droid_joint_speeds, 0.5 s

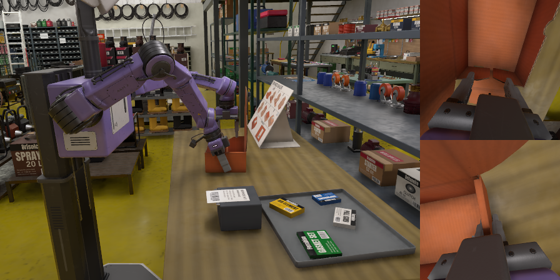R joints 124 -5 42 96 -65 -49 104, 513 16 21, 37 -2 -93, -2 -100 1, 13. L joints 100 54 77 100 -54 -101 -17, 516 245 88, 2 0 -100, -100 7 -2, 69. Torso joints 681. Base. Camera 527 -1191 486, -6 96 -28, 100 5 -3

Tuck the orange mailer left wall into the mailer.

[0.04, 0.03, 0.01, 0.05, -0.02, 0.05, 0.02, 0.96, 0.22, 0.25, -0.11, -0.04, 0.14, -0.13, 0.78, 0.29, 0.001, 0.000, 0.000, 0.000]
